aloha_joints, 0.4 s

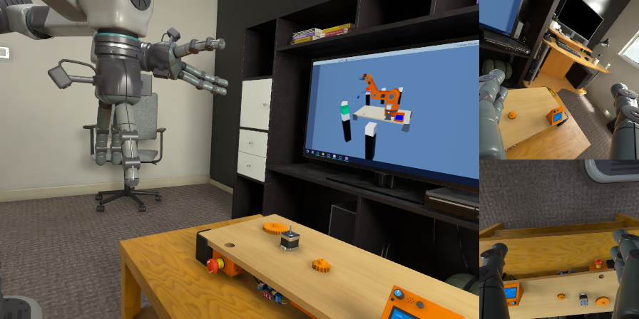R joints -8 53 -30 110 39 -72 -55, 343 -391 361, 0 0 -100, 0 100 0, 126, tips 0 -75 146, 12 74 147, -12 74 147. L joints 31 -8 -62 66 120 22 21, 570 -277 536, 79 -61 -9, -51 -73 46, 126, tips 0 75 145, 12 -74 147, -12 -74 147. Torso joints 382. Camera 245 -847 447, 56 81 -16, 83 -56 6
[0.534, -0.144, -1.088, 1.149, 2.088, 0.377, 0.372, 1.00, 0.000, 0.075, 0.145, 0.012, -0.074, 0.147, -0.012, -0.074, 0.147, -0.143, 0.925, -0.519, 1.912, 0.686, -1.265, -0.958, 1.00, 0.000, -0.075, 0.146, 0.012, 0.074, 0.147, -0.012, 0.074, 0.147, 0.382]

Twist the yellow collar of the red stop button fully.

[0.612, -0.153, -1.175, 1.085, 2.465, 0.738, 0.098, 1.00, 0.000, 0.075, 0.145, 0.012, -0.074, 0.147, -0.012, -0.074, 0.147, -0.143, 0.924, -0.520, 1.911, 0.685, -1.264, -0.959, 1.00, 0.000, -0.075, 0.146, 0.012, 0.074, 0.147, -0.012, 0.074, 0.147, 0.382]
